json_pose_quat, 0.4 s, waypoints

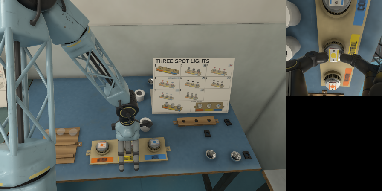R 469 -184 46, 0 0 -100, -100 1 0, 25, tips 0 -25 158, 30 120 161, 0 23 160, -30 121 160. Base. Camera -16 -194 873, 69 -7 -72, -8 -100 2
{"arm": {"position": [0.469, -0.184, 0.046], "rotation": [0.000, -0.702, 0.712, -0.002], "gripper": 0.025, "thumb": [0.000, -0.025, 0.158], "index": [0.030, 0.120, 0.161], "middle": [0.000, 0.023, 0.160], "ring": [-0.030, 0.121, 0.160]}, "base": [0.000, 0.000, 0.000]}

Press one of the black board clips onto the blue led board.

{"arm": {"position": [0.470, -0.185, 0.053], "rotation": [0.000, -0.703, 0.711, -0.002], "gripper": 0.032, "thumb": [0.000, -0.029, 0.158], "index": [0.030, 0.124, 0.157], "middle": [0.000, 0.027, 0.160], "ring": [-0.030, 0.124, 0.157]}}
